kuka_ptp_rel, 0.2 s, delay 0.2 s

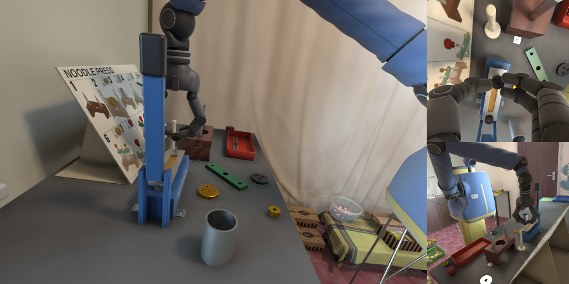R joints 124 18 -120 102 -66 29 -28, 739 -27 122, -4 -2 -100, -94 -34 4, 14, tips 0 -21 159, 15 15 161, -15 15 161. Torso joints 463. Base. Camera 525 463 316, 21 -91 -36, -96 -27 12

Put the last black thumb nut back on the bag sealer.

PTP_REL {A1 -0.30, A2 -0.07, A3 -0.14, A4 -0.06, A5 0.16, A6 -0.16, A7 -0.47}
GRIP(0.0)
